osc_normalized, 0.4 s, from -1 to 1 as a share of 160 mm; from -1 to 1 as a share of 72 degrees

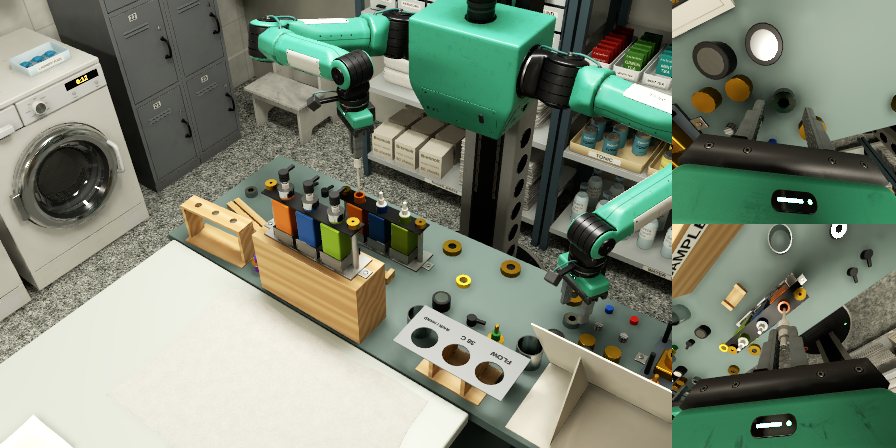R 533 -36 264, 1 0 -100, -49 -87 0, 13. L 498 521 48, 1 0 -100, -50 -87 0, 52. Base. Camera 1535 810 1162, -56 -52 -65, -64 77 -7

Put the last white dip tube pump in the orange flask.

[0.000, 0.003, -0.108, 0.000, 0.000, 0.000, 0.83, 0.000, 0.000, 0.000, 0.000, 0.000, 0.000, 0.05, 0.000, 0.000, 0.000]
